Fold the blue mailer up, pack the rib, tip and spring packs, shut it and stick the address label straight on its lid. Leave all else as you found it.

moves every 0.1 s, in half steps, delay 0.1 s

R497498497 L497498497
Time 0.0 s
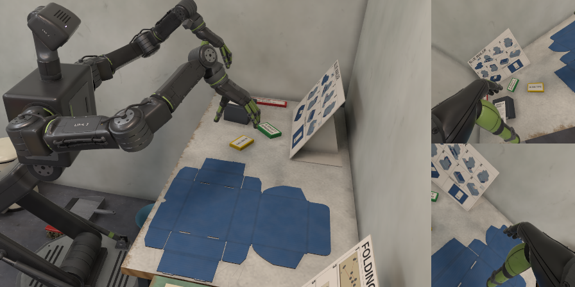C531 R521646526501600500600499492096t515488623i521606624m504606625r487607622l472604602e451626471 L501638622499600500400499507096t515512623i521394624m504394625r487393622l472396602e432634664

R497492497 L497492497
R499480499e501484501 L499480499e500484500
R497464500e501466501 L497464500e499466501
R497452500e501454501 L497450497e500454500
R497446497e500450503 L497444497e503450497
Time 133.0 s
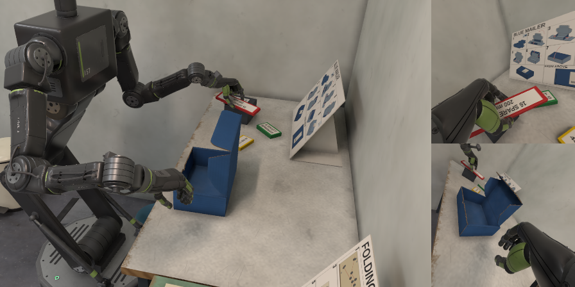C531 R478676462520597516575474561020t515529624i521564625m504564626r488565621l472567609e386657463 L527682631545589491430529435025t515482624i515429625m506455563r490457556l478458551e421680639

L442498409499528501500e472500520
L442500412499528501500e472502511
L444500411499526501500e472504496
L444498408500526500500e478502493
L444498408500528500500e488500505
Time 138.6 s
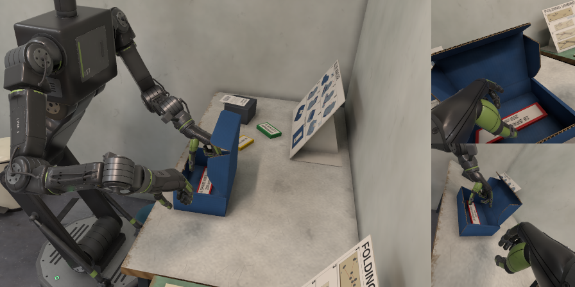C531 R478676462520597516575474561020t515529624i521564625m504564626r488565621l472567609e386657463 L499688522512590459404521518073t515505625i521400626m505435617r490460565l479461559e445673616

Lt500504499m501474502
Lm500489499
Lm500493499
L480486510501500499500t500489501i500512501m500512500
L444470524501502499500m500512500
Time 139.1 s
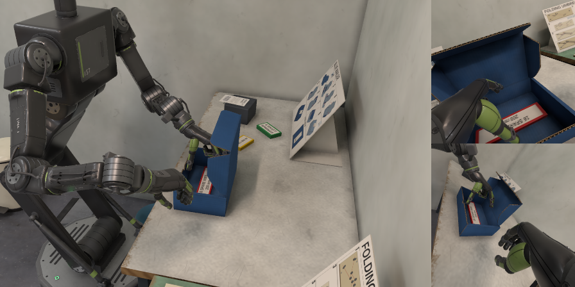C531 R478676462520597516575474561020t515529624i521564625m504564626r488565621l472567609e386657463 L498688522512590459404521518096t515512623i523394624m506395625r490460566l479461559e445673616

L437466549504506496500t500486501i500513500m500512500e488510540
L465476580512512492500t500497500i500499500m501500500e506500573
L495488602516516491500t500489501i500504501m500506500r500499499l500500499e516490596
L511496608516518488500t500495500i500505500m500505500r500500501l500500501e517478606
L516498607516518488500t500496500i500503500r500500501e514470611
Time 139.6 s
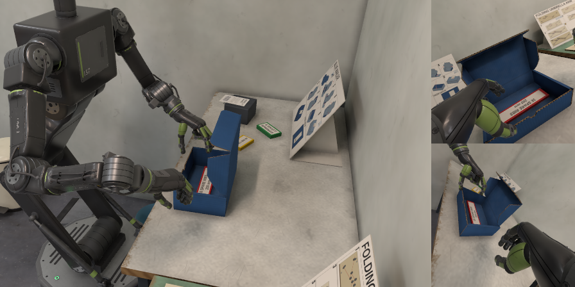C531 R478676462520597516575474561020t515529624i521564625m504564626r488565621l472567609e386657463 L489682541515593466408525529072t515495625i523408626m506409625r490460565l479461559e444674631

L517498606516518488500i501502499l500500501e511460611
L517498606518518487500t500495500i500502500m500504500l500500499e508450614
L516498607518518487500t501482499i500508500m500509499r500500497l501500497
L522498602516518488500t500497500i500502500m500502500r500500499l501500499
L534498598515516489500t500506500i500499500m500496500r500500501l500500501
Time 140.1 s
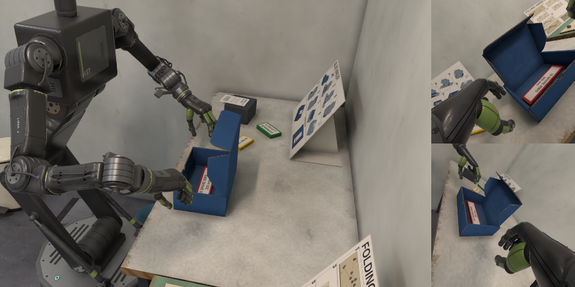C531 R478676462520597516575474561020t515529624i521564625m504564626r488565621l472567609e386657463 L494682569521595478417529548052t516484625i523416626m506418625r490460565l479461558e446663662

L555500582510514493500r500500502
L576500561506512497500m500497500l500500501
L594498545503508497500
L603498537501506499500
L603498534500506500500
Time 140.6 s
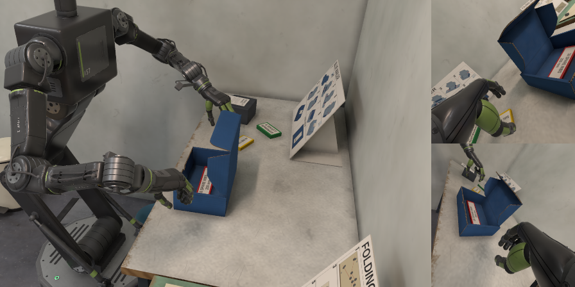C531 R478676462520597516575474561020t515529624i521564625m504564626r488565621l472567609e386657463 L514682587523596482425529559065t515493625i523413626m506413625r490460566l479461560e448646678

L600496534499506499500
L576496528499504499500
L536496513
hold
hold
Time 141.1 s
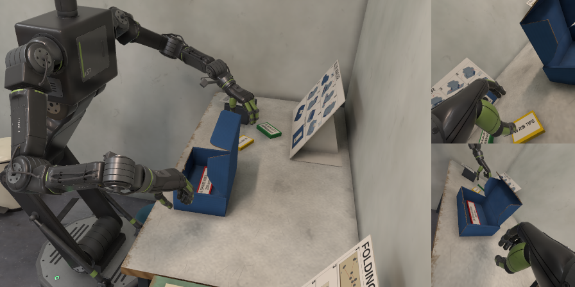C531 R478676462520597516575474561020t515529624i521564625m504564626r488565621l472567609e386657463 L533682594522596481427529561065t515493625i523413626m506413625r490460566l479461560e456640676

hold
hold
hold
L497500500
L497500500
hold
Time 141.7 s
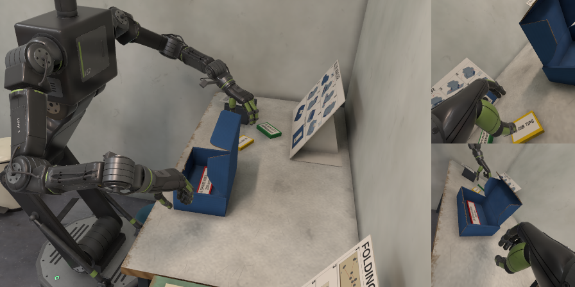C531 R478676462520597516575474561020t515529624i521564625m504564626r488565621l472567609e386657463 L532682593522596481427529561065t515493625i523413626m506413625r490460566l479461560e456640676

hold
L500532500509498510500
L500564500519496521500
L500576497520496525500
L501570499517498522500
L501562499515498516500
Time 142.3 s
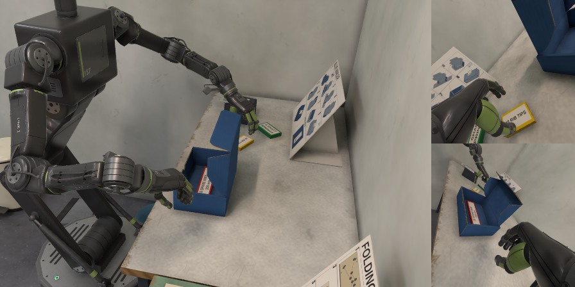C531 R478676462520597516575474561020t515529624i521564625m504564626r488565621l472567609e386657463 L532693594511599491423514562065t515493625i523413626m506413625r490460566l479461560e459643671

L500554500512500513500
L499542501507500507500
L499530501
L497516500
hold
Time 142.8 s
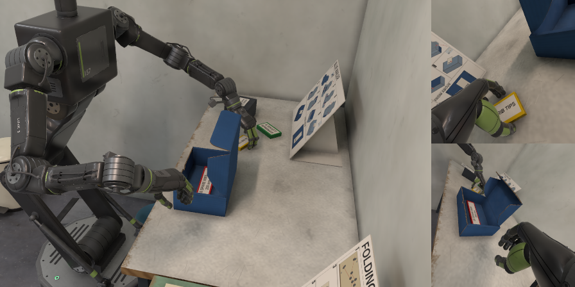C531 R478676462520597516575474561020t515529624i521564625m504564626r488565621l472567609e386657463 L532706593500600499422501562067t515495625i523413626m506413625r490460566l479461560e462646664

L497514503500500500500t500499500
hold
Lt500498500
Lt500493500i500505500m500506501
Lt500487500i500511500m500512500
Li500511500
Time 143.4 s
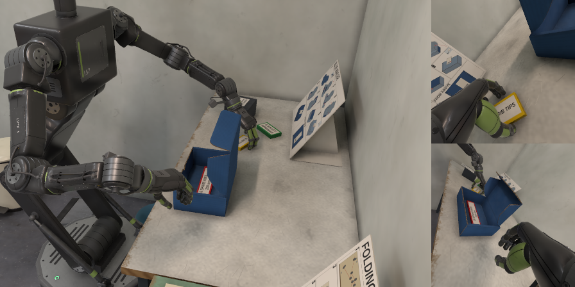C531 R478676462520597516575474561020t515529624i521564625m504564626r488565621l472567609e386657463 L533706593500600500422500562067t515496624i523414626m506414625r490460566l479461560e462646663

Lt500487500i500511500m500512500
Lt500487500i500506500m500505500
Lt500499500i500501500m500501500
Lt501491500i500503499m500503499r500500499l500500499
Lt501482499i499507498m500506498r500500497l501500497
Lt502474498i499510498m500509498
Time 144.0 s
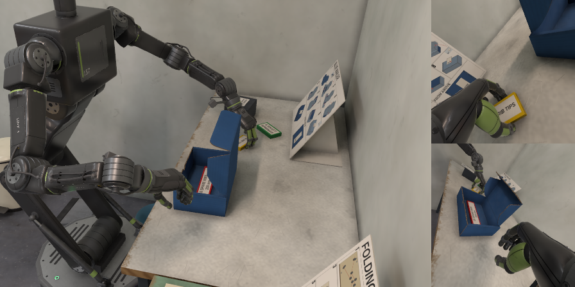C531 R478676462520597516575474561020t515529624i521564625m504564626r488565621l472567609e386657463 L532706593500600500422500562053t515494624i524426626m506425625r490460566l479461560e462646663

Lr500500497
Lt501474497i499509498r500500497l501500497
Li499510498m499508498r500500497
Lr500500497
Lt502474497r500500497l500500498
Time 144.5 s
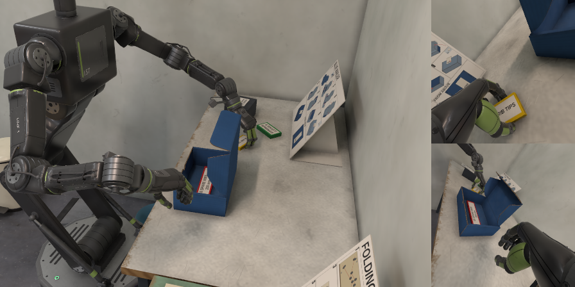C531 R478676462520597516575474561020t515529624i521564625m504564626r488565621l472567609e386657463 L532706593499600500422499562050t515492624i523428625m506427625r490460561l480461555e462646663

hold
hold
Lr500499498l500499499
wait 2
L496480504495500494500t501474497r499499499l500499499e493488519
L494446505491500487500
L496414504483500478500
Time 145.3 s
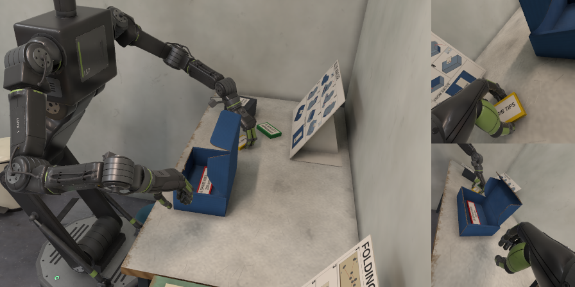C531 R478676462520597516575474561020t515529624i521564625m504564626r488565621l472567609e386657463 L532705594500600499422500562049t515491624i523427625m506427625r490459557l479460552e462646664

L484406503479500473500i499511498m500510497r500499499l500499499
L462410497479498473500
L436430485483496478500
L412462474489496488500r500498499
L398486468496494498500
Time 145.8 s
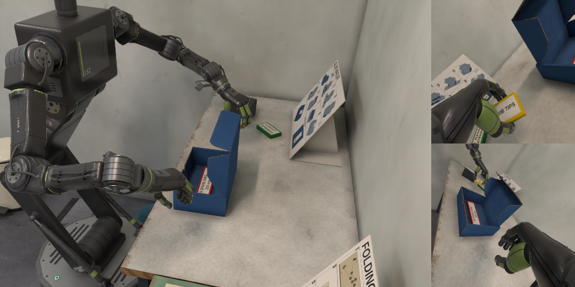C531 R478676462520597516575474561020t515529624i521564625m504564626r488565621l472567609e386657463 L526684592522596484424527559049t514491624i523427625m506427625r490458556l478458551e453642677

L394498466500494500500
L397500461500492500500
L411500443500488500500e488560454
L429500421501484501500
L454498404500480503500
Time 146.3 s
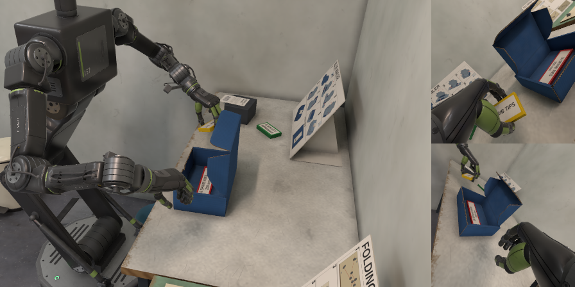C531 R478676462520597516575474561020t515529624i521564625m504564626r488565621l472567609e386657463 L499682581525596484420530552049t514491624i523427625m506427625r490457555l478458551e445652674

L472500394500478503500
L480500389501476501500
L480500389500476500500e507544346
L479500390500476500500e502526353
L480500391501476501500e495512357
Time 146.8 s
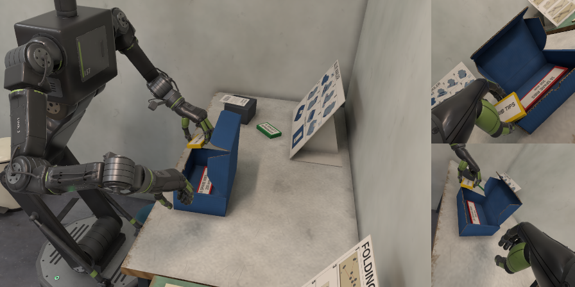C531 R478676462520597516575474561020t515529624i521564625m504564626r488565621l472567609e386657463 L492683552526596489411528535049t514491624i523427625m506427625r490457555l478458551e447671638

L493506396501478504500
L511516407501482507500
L537532437504488513500
L557544468503496519500e530474465
L549558491503500524500e539474492
